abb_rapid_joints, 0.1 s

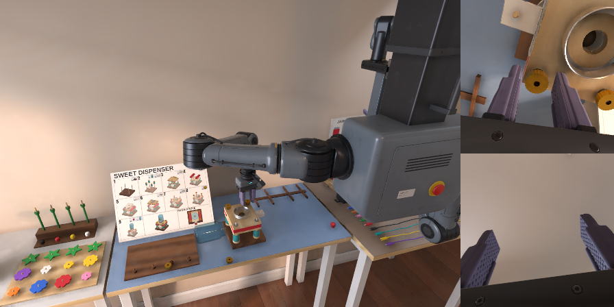R joints -10 6 1 138 -2 -20 -23, 513 -245 413, 95 6 31, 10 87 -49, 94. L joints 89 68 -104 121 -77 -8 154, 375 337 130, 0 0 -100, -21 98 0, 37. Torso joints 449. Base. Camera -555 608 845, 88 -19 -44, -22 -98 -2
T_ROB_R: MoveAbsJ [-10.1,6.1,0.9,138.0,-1.8,-19.9,-23.3], vmax, fine, tool0;
T_ROB_R: g_MoveTo 94.0;
T_ROB_L: MoveAbsJ [89.1,67.9,-103.8,121.0,-77.5,-7.9,154.2], vmax, fine, tool0;
T_ROB_L: g_MoveTo 36.7;
Set_torso [448.5];
Set_base [0.0,0.0,0.0];

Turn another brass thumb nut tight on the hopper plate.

T_ROB_R: MoveAbsJ [-10.1,6.1,0.9,138.0,-1.8,-19.8,-23.3], vmax, fine, tool0;
T_ROB_L: MoveAbsJ [88.7,67.9,-103.4,121.0,-77.7,-8.0,158.7], vmax, fine, tool0;
T_ROB_L: g_MoveTo 13.7;
Set_base [-0.1,0.0,0.0];
